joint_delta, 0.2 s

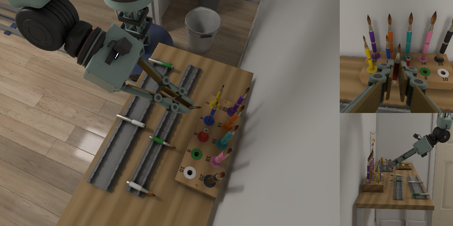R joints -22 50 115 99 53 25, 657 537 950, -4 84 -55, 99 -3 -11, 10. Torso joints 164. Camera 882 596 1427, -36 -15 -92, -37 93 -1

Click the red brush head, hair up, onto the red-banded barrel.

R510545492568613410490
